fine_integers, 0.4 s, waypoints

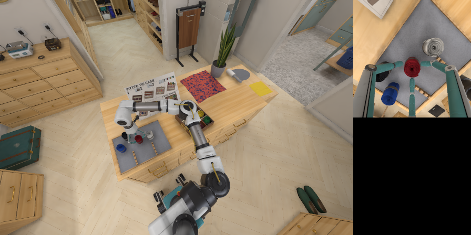R 568 5 77, 0 0 -100, -100 -5 0, 58, tips 0 -36 200, 30 18 200, -30 18 200. Camera 122 -43 926, 43 -29 -85, -56 -83 0
56759,453,7677,-22729,21677,13,5795,0,-3613,19988,3021,1755,20000,-3028,1767,19978

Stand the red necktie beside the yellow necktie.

56792,398,6879,-22711,21660,-143,2321,0,-2047,19562,1064,639,19468,-1199,620,19458
